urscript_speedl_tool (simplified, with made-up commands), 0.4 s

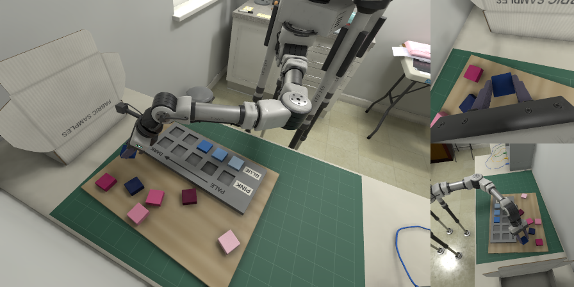R -255 509 393, -64 77 -2, -2 1 100, 43. Base. Camera 587, 4 76 64, 100 -6 0

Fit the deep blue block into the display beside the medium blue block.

speedl(in_tool([-0.096, 0.059, -0.096, 0.43, -0.01, -0.53]), a=5)
rq_move(179)
set_base([0.000, 0.000, 0.000])
